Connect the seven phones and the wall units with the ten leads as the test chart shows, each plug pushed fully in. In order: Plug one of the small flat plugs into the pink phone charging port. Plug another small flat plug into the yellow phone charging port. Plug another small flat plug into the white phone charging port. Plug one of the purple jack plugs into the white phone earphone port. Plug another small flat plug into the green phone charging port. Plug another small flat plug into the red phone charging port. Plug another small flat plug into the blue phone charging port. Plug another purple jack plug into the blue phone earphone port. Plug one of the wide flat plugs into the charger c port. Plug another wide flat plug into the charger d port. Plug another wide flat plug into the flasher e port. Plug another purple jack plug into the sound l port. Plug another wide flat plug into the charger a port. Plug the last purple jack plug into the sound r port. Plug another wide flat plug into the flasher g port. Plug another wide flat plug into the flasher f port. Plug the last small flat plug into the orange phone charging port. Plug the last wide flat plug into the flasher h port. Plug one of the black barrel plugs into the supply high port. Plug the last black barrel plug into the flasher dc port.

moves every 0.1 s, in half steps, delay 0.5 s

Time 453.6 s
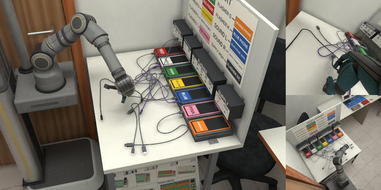C541 R478729512481598508538500593016t514520590i514559591m506537562e437646536

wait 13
R499500498
R499502492
R495506483
R491510473
R488512466
R489514464
R488514462
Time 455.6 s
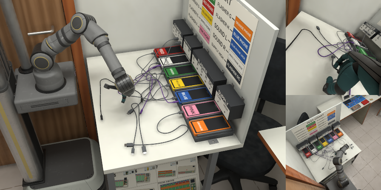C541 R478729512481598508538500593016t514520590i514559591m506537562e437646535

R488514462
R486514462
R488512468
R492508475
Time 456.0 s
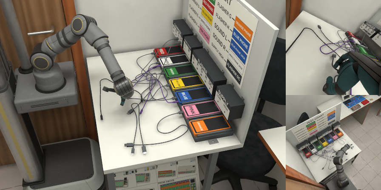C541 R477731507481598508538500593016t514520590i514559591m506537562e438648532

R496504485
hold
hold
hold
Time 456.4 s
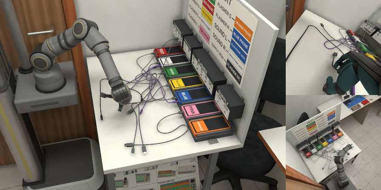C541 R475733501481598508538500593016t514520590i514559591m506537562e439650529

R500500500
Ri502496502
hold
Ri502496502
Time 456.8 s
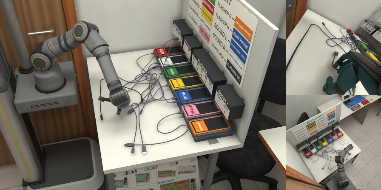C541 R473734498481598508538500593016t514520590i514559591m506537562e440651527

Ri502496501
Ri502495501
Ri501495501
Ri500495501
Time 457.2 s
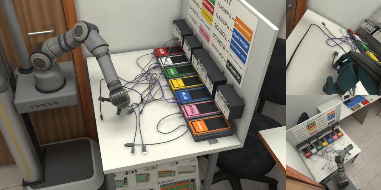C541 R473734498481598508538500593016t514520590i515559592m506537562e440651527

Ri500495501
Ri500495501
Ri500495500
Ri500496500
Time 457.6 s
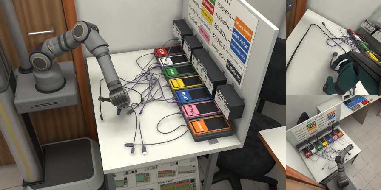C541 R473735498481598508538500593013t514520590i518553594m506537562e440651527

Ri500498501
hold
Ri500501502
hold
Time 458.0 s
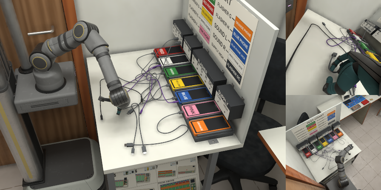C541 R473734498481598508538500593010t514520590i518547596m506537562e440651527

R502492506i500502502
R506482513
R508474518i500502502
R507472521
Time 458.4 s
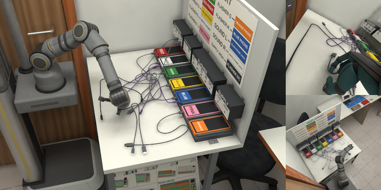C541 R473734498481598508538500593008t514520590i518544597m506537562e440651527

R507472521i500502502
R507470521
R507478517i500502502
Ri500502502
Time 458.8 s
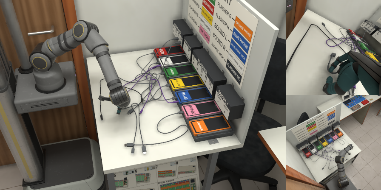C541 R474733499481598508538500592009t514520590i518546599m506537562e439650529

Ri500503502
Ri500503502
Ri500503501
Ri500503501
